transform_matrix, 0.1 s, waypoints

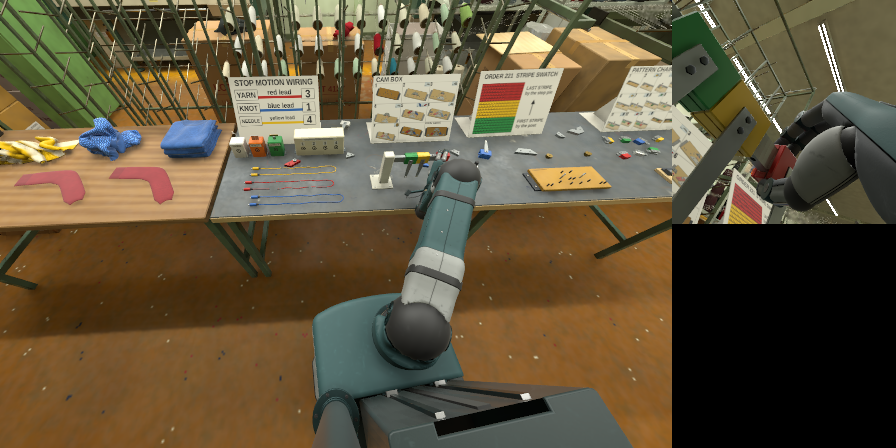R 672 -373 136, 85 -51 -15, 11 -12 99, 34, tips 15 22 124, 21 70 125, 4 72 125. Base. Camera 10 162 758, 55 -9 -83, -16 -99 0
matrix: 0.520 0.110 0.847 0.672 0.853 -0.117 -0.509 -0.373 0.043 0.987 -0.154 0.136; gripper: 0.034; thumb: 0.015 0.022 0.124; index: 0.021 0.070 0.125; middle: 0.004 0.072 0.125
base: 0.000 0.000 0.000

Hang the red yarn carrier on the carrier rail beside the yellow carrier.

matrix: 0.523 0.110 0.845 0.673 0.851 -0.114 -0.512 -0.371 0.040 0.987 -0.153 0.136; gripper: 0.020; thumb: 0.017 0.048 0.117; index: 0.020 0.054 0.120; middle: 0.004 0.063 0.122
